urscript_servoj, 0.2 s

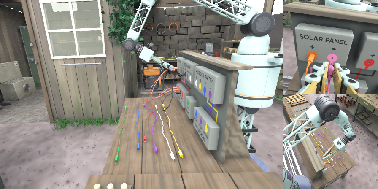R joints 4 58 94 -4 88 -2, 570 -58 300, -86 -1 -50, 0 100 0, 13. Torso joints 331. Camera 756 1141 494, 2 -95 -32, -100 -1 -4
servoj([0.0677, 1.0124, 1.6431, -0.0636, 1.5278, -0.0297])
rq_move(236)
set_torso([0.331])

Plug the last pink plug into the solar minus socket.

servoj([0.0674, 1.0118, 1.6493, -0.0604, 1.5281, -0.0336])
rq_move(255)
